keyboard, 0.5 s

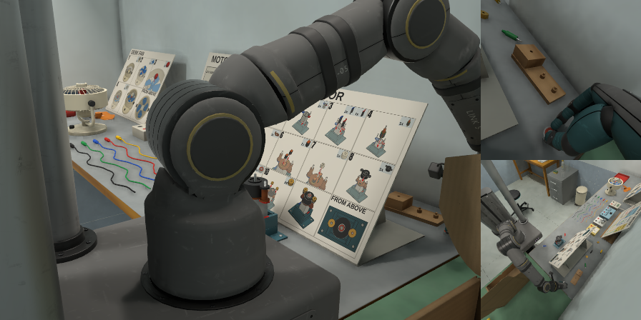R 393 383 783, -21 97 11, 46 0 89, 0, tips 13 29 104, 14 47 105, 5 37 56. Base. Camera 411, 0 30 95, 100 1 0

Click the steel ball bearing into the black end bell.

> a1 f4 s1
